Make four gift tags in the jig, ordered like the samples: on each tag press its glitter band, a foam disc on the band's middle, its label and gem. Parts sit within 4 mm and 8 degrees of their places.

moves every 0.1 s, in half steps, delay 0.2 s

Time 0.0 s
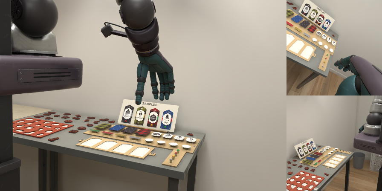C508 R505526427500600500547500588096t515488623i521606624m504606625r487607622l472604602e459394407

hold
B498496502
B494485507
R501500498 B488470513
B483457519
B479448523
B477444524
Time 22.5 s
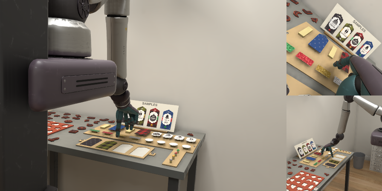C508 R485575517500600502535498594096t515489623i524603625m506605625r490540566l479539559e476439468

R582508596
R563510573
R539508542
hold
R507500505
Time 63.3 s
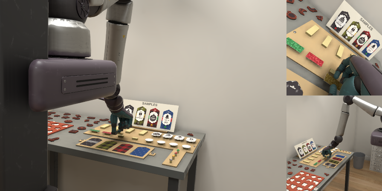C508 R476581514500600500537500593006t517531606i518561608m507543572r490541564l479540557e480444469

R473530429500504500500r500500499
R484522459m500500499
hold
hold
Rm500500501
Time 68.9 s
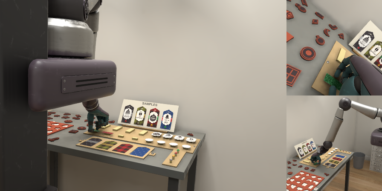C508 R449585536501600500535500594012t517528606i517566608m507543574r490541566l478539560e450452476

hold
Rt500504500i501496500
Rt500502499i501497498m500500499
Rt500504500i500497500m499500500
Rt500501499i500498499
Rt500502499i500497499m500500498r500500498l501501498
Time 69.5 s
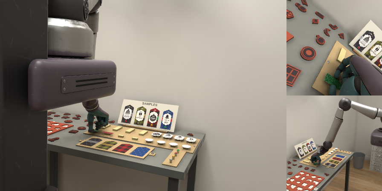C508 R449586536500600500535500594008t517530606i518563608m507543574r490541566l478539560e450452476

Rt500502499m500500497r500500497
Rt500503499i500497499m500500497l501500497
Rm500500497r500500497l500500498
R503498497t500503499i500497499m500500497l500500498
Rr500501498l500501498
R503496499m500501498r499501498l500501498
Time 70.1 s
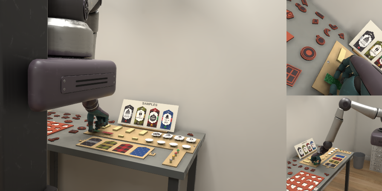C508 R449585536500600500535500594005t517532606i518561607m506543570r490541562l479539557e450452476

R503494499m500501498
R503492499m500501498r500501498l500501498
R499490497i500498499
R500488494t500501500
R509484484t501500500i500499500m500500501r500500501l501499501
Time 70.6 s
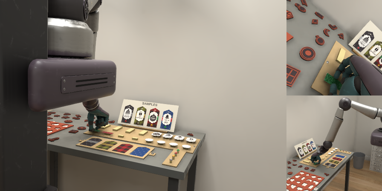C508 R450585536501600500535500594005t517533606i518561607m506544567r490541559l478541554e450452476

R524480469m500499502r500499502
R544478445500502500500t500499500m500499503l500499502
R564478422502504501500r500499502l500499502
R574484407m500500503r500500502l500499502
R580490399500504500500i500501500r500500503l500500502
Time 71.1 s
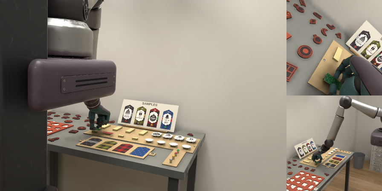C508 R452582532501600500535500594005t518532606i518561607m506544568r490541560l479540554e454448475

R580496399m500500502
R579500396499502502500t500501500i500499500e600490476
R581504397499502502500t500502499i500497499r499500500e606498474
R581508397499504502500t500503499m500500498r499500498l501500499e605506471
R580516399500504500500r500500497l501500498
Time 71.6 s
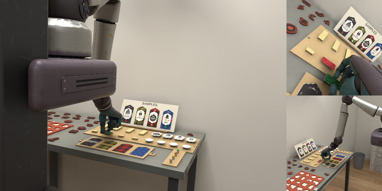C508 R468580514501600500538500593006t517532606i518561607m506543571r490541564l478540557e472443471

R577522402t500501499i500498499
R563524420500502500500i500499500r500500499
R546524441t500501500r500500501l500500501
R524516467500502500500m500500501
R511508483t501500500m500500502r500500502l500500502
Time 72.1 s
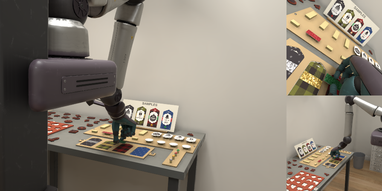C508 R483583495501600500540500592005t517532606i518561608m506543569r490541561l479540555e491446466

hold
R502500496m500500502
Rt499500500r500500501l500500501
hold
Rm500501501r500500501
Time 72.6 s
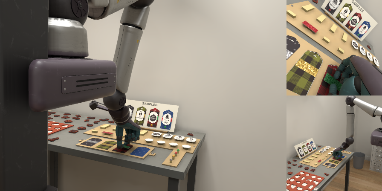C508 R486585491501600500540500592005t518532606i518561608m506543571r490541563l479540557e495448465

R502502501501498503500
R502504501501496503500i500500499
Ri500499500m500499499
R501502498500498500500t500498500i500502500
Rt500495501i499504500
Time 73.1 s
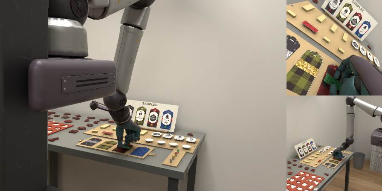C508 R486586491500600500540500592006t517532606i518561608m506544572r490541564l478540558e495448464

hold
Rt500498500i499504500m500500501
Rm500501502r500500501l500500501
Ri500501500m500501502
Rm500501502
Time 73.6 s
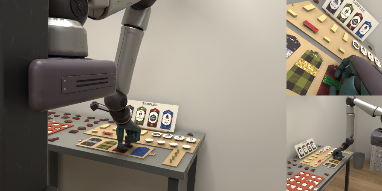C508 R486586491500600500539500592011t517528607i517565608m506543572r490541564l478540558e496449464

Rr500499501
Rl501499501
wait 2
R499496497497500501500
R498494495495500502500
R492494482490500504500
R486496471486500507500
R486502471487500505500
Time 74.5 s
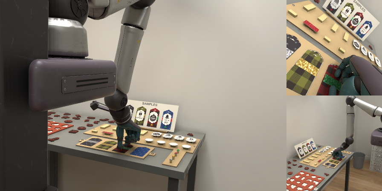C508 R486586491499600499539502592012t517528607i517566608m506544574r490540566l479539560e495448464

R492508482
R497512492
R500514496
R500514496
hold
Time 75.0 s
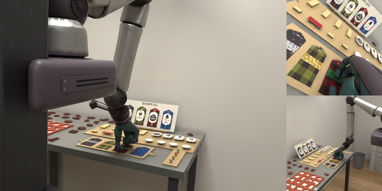C508 R484587487497600493539508592011t517528606i518565607m506544574r490540566l479539560e494446464

Ri499501503
hold
Ri499502504
Ri499503505
R499504493
R499492493i499504506
R494478504
R486466524500500500500i499504504
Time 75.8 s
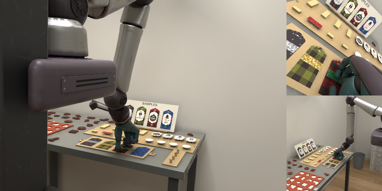C508 R484587487497600494539507592011t517528606i518564606m506544574r490540566l479539560e494447464

R472460558503498499500
R457462590505498498500i500499498
R445472618507496499500i500498497
R439484633507496499500
R437494639508496497500i500499498
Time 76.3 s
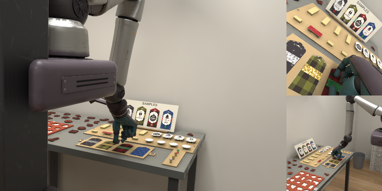C508 R481581494497600494538507592013t517528606i517568611m506544574r490540566l479539560e488441465

R435502638508498497500
R441508625508498497500
R450512601507498499500
R468510569
R483506536503498499500
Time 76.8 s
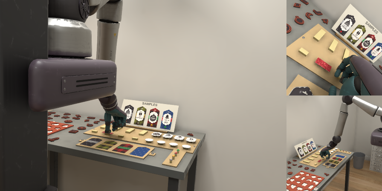C508 R469580521499600498536502593012t517528606i517566608m506544574r490540566l479539560e469443472

hold
hold
hold
hold
R503508499
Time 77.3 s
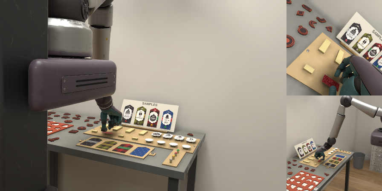C508 R465582530500600500535500594012t517528606i517566608m506544574r490540566l479539560e462447474

R505516498
R505520498
R503518497503500499500
hold
R501506498
R501502498500500500500
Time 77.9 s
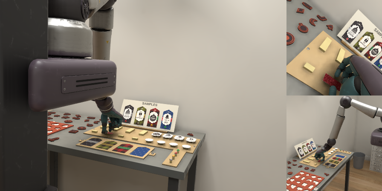C508 R465585530500600500535500594012t517528606i517566608m506544574r490540566l479539560e463449475

hold
hold
Rt501504500i501496500
Rt500502499i500498499l500500499
Rt500504500i500496500l500501500
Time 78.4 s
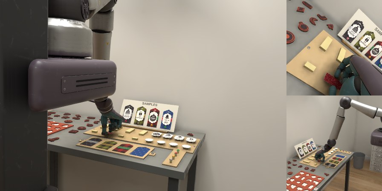C508 R465586530500600500535500594012t517528606i517566608m506544574r490540566l479539560e463450475

Rt500500499i500499499
Rt500502499i500497499m500500498r500501498l500501498
Rm500500497r500500497
Rt500503499i500497499m500500497r500500497l500500497
Rt501503499m500500497r500500497l500500498
Rt501504499m500500497l500500498
Rm500500497r500501498l500501498
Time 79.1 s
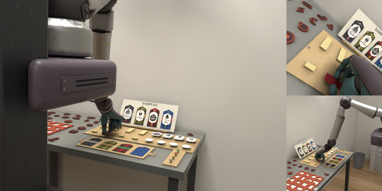C508 R465586530500600500535500594006t517531606i518561606m506544571r490540563l479540557e463450475

R501498498i500497500
Rr500501498
R501496498
R501496498m500500499l501500499
R501494498t500502499r499501499
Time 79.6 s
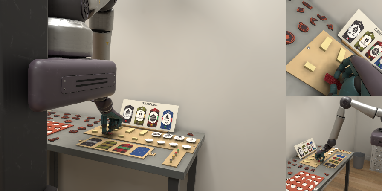C508 R465585530500600500535499594005t518532606i518561607m507544568r490541560l478541555e463450475

R501490498t500501499i500499499
R503486497
R510484485t500500499m500500501r500500501l500499501
R525480469t500499500i500500499m500500502r500499502l500499502e537480489
R545478443500502500500m500500503r500499503e566474481
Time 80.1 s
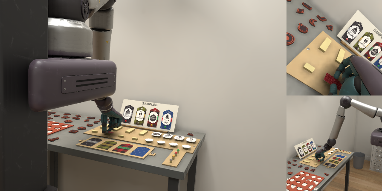C508 R465584530500600500535499594005t517533606i518561607m507544567r490542559l479541554e462449475

R564480422t500501500i500499499e586472475
R577486406500504500500t500503499i500497499m499500500r500501500l501500500
R582490399m500500498r500501498l501500499
R583496398t500503499
R583500396500504500500l500501498
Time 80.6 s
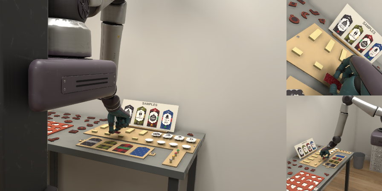C508 R476581518501600500537499593005t517532606i518561607m506544569r490541561l479540556e474444471

R583506396t500504499m500500498r500500499
R582510395m500501498r500500498
R581518397499504502500t500503499i500498500
R579522401t500502499r500500499
R565524421t500501499i500499500m500500502r500500501l500500501
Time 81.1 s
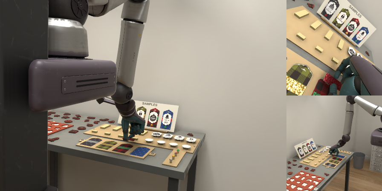C508 R492581498501600500538499592005t517533606i518561607m506544566r490542559l478541554e493443463

R546524441500502500500m500499503r500500502l501499502
R524516467m500499503r500499503
R511508483t501500500m500499503r500499503l501499502
Rm500500503l500500502
Ri500499500r500500502l500500502
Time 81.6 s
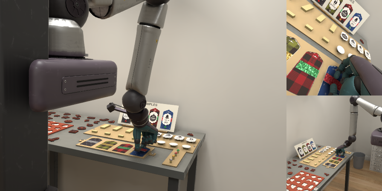C508 R502586485500600500540500592005t517533606i518561607m507544568r490541561l479540555e507447456

Ri500500501m500500502
Rt499500500r500500502
Rl500500501
Ri500500499m500500501
R498500499
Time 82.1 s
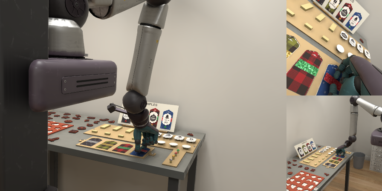C508 R503586484500600500540500592005t518532606i518561608m507543572r490541564l479540557e508448456

hold
hold
R500498500
R500498500
Ri500499500
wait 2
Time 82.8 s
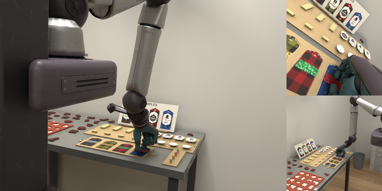C508 R502586485500600500540500592005t517532606i518561608m507543572r490541565l478540558e508448456

hold
R499500497
Ri500501500
Rt500498500i500502500
R501500498t500495501i500504500
hold
Rt500497500
hold
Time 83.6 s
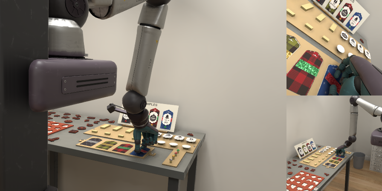C508 R502586485500600500540500592009t517529607i518564608m507543572r490541565l478540558e507448456

hold
hold
hold
R498498499502488501500
R497498501502476501500
R497498503500466500500
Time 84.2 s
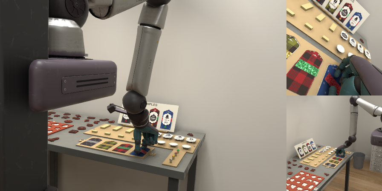C508 R503586485500600500540500592012t517528607i518565608m507543572r490541565l478540558e508448456

R496500505500462500500
R498500504500472500500
hold
R501502498500494504500
R501502498501498507500
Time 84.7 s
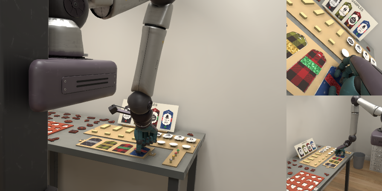C508 R502586486500600501522499598012t517528607i518565608m507543572r490541565l478540558e511448453

R501502498501500507500
R501502498502500505500
R499500497510500502500
R497498497518500499500e526522483
R498496495524502495500
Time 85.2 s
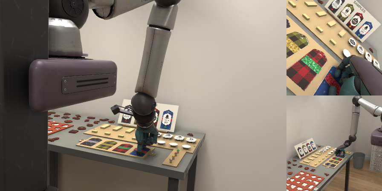C508 R502587486497600501519500598012t517528607i518565608m507543572r490541565l478540558e515449450

R498496495526502495500
R499496497521502496500
R499498497512500498500
hold
hold
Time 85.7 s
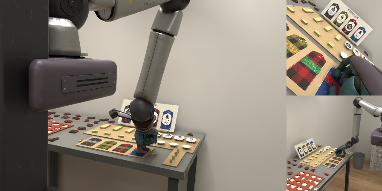C508 R502586486499599514520486597012t517528606i518565608m507543572r490541565l478540558e519454447

hold
R499498497500488500500
R497498497500478500500
R499498497498478504500
R500500496497486507500
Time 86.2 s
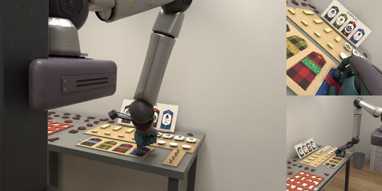C508 R502586486499599516517484597012t517528606i518565608m507543572r490541565l478540558e520454447

R503500497t500501500
hold
R506500496499498502500
R506500496t499500500
hold
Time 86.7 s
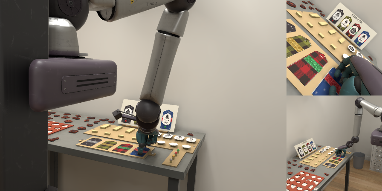C508 R502586485494599515510486599011t517529606i518565608m507543572r490541565l478540558e522454444

hold
hold
Rt500499501
hold
hold
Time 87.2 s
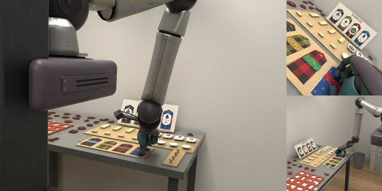C508 R503586485494599514509486599011t517529606i518565608m507543572r490541565l478540558e523454443

R499496497
R497494497500502500500t500498500
R490494504490508498500
R482498512481514494500t501500500
R475500518473516493500m500500501r500500501l500500501
R472502515471516492500
R479502509m500500501
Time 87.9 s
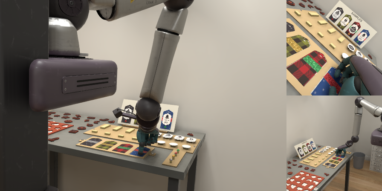C508 R502586486495599511512490599012t517527607i518565608m507543572r490541565l478540558e520451445

R487504501m500500501
R495504496
R499502493
R499500491
R498500488i499501500
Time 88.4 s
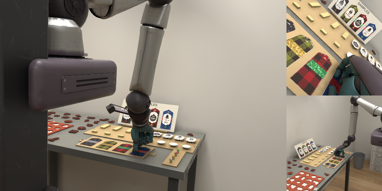C508 R498587487499600498519502598011t517528607i518565608m507543574r490541565l478540559e509448455

hold
hold
R499498497
R501498498
R502494501
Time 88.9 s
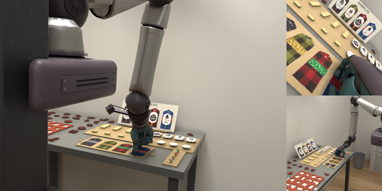C508 R498587486499600498519502598012t518528607i517566608m507543574r490541565l478540559e510448455

R503492499
hold
Rr500500501
hold
hold
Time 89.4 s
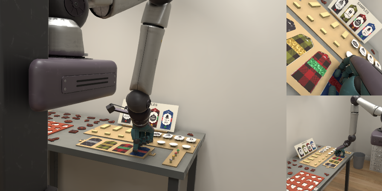C508 R499586486499600498519502598012t518528607i517566608m507543574r490541565l478540559e510447454

R501498498498500499500
R502496494494500500500
R511496479489500500500
R519496464487500501500
R519502464
R512508477
R505514489
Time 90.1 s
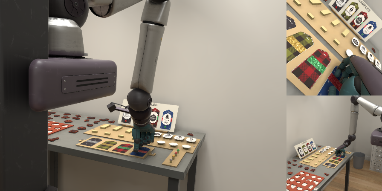C508 R500586483499600494519506598012t518528607i517566608m507543574r490541566l478540559e509445454

R502516496
Ri500500501
hold
hold
Ri499502503
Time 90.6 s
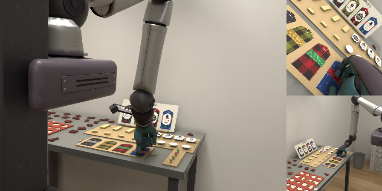C508 R501587481499600492519508598011t518528607i518564606m507543574r490541566l478540559e511446453

Ri499503504
hold
R499502493
R499492493i499504505
R499476497
R502460505i499504504
R507448525i499502501
R512444546i500499498
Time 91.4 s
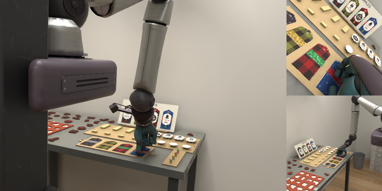C508 R501586481498600492519508598012t518528607i517566609m507543574r490541566l478540559e510445452

R512454550i501498497
R508470538i501498498
hold
hold
hold
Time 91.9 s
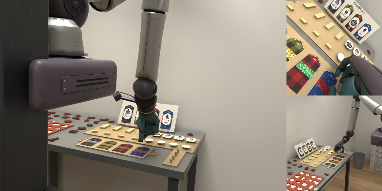C508 R503577488499600491519509598012t518528607i518566608m507543574r490541566l478540559e507436450

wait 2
Rt500498503i499504505m499500504
Rt500487513i500516515m499502521
Rt499472517i502530516m498523542
Rt499466513i505532510m500555545
Rt500474504i506522502m501554529
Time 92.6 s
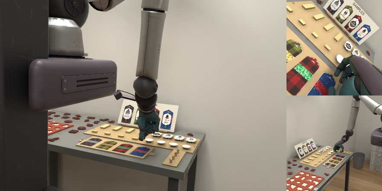C508 R503576489499600491519509598018t518525612i517572615m506542581r490541566l478540559e507436450

Rt498487499m502537509
Rt498494498i502503499m501518499
Rt498497499m500509499
hold
hold
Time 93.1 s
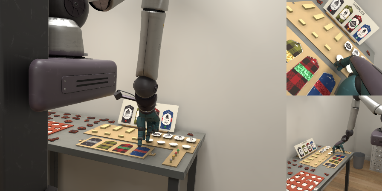C508 R503576489499600491519509598096t516490623i523603625m506601626r490541566l478540559e507436450

hold
R502494501500502500500t500509501i501497500m500495500
R502490505503504499500t500517501i501489500m500488500
R505486515t500516501m500488500
R507486525504506500500t500513500m500488500
R510488534504506500500t500514500i500492499m500488500
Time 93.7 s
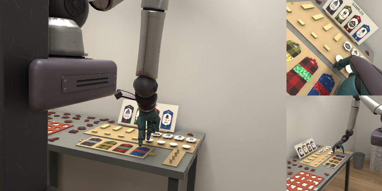C508 R504576489499600492520508598082t515500624i524594627m506598625r490541566l478540559e506435450

R511492537504508500500t500514500i500488500m500488500
R510496539505508498500t500506500i500488500m500488500
R510498539505508498500t500503500i500489500m500489500
R510500539505508498500t500502500i500495500m500495500
R511502537505508498500i500496500m500496500
